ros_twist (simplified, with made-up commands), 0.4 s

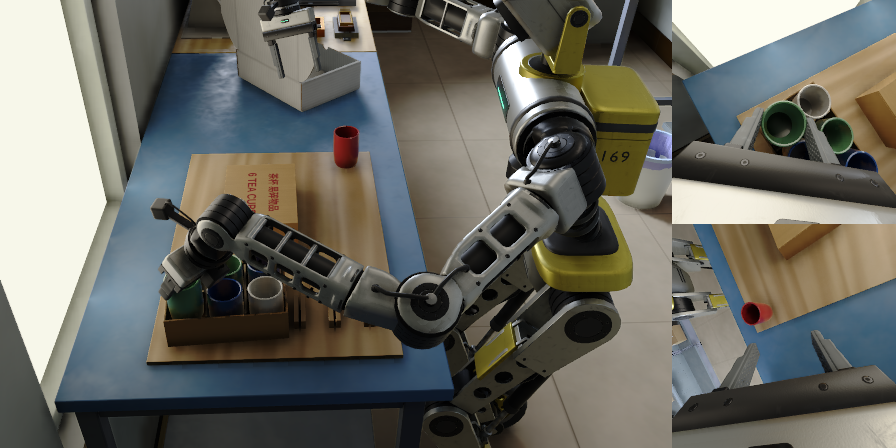R 491 -336 204, -24 27 -93, 96 -5 -27, 73. L 616 272 120, 46 -32 -83, -57 -82 0, 56. Base. Camera 335 1071 860, 4 -79 -61, -100 -6 1

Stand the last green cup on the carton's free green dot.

right_twist: {linear: {x: 0.000, y: 0.000, z: 0.000}, angular: {x: 0.00, y: 0.00, z: 0.00}}
right_gripper: {position: 0.073}
left_twist: {linear: {x: 0.001, y: 0.000, z: -0.069}, angular: {x: 0.00, y: 0.00, z: 0.00}}
left_gripper: {position: 0.052}
cmd_vel: {linear: {x: 0.000, y: 0.000}, angular: {z: 0.000}}
